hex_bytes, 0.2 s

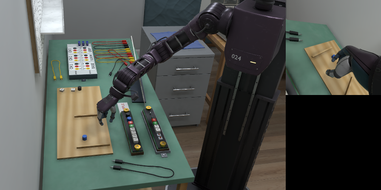R -89 815 1045, 0 100 0, -83 0 -56, 17, tips 12 19 105, 13 60 105, 5 37 62, -9 34 56, -18 33 50. Base. Camera 896, 4 54 84, 100 -7 0

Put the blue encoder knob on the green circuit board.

75FA5281B8067FC6F6CA8800800800800800800800800800800800800800800800800800800
